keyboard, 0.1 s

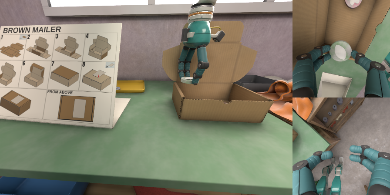R 450 48 30, 14 96 22, 67 7 -74, 36, tips 0 -27 130, 12 26 131, -12 26 131. L 141 84 347, -1 100 -1, 13 0 -99, 49, tips 0 32 145, 12 -34 147, -12 -33 146. Base. Head 46 24. Camera 1047, 0 41 91, 100 0 0

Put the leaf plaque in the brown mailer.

R> x1 L> d21 f9 s2 e3 x15
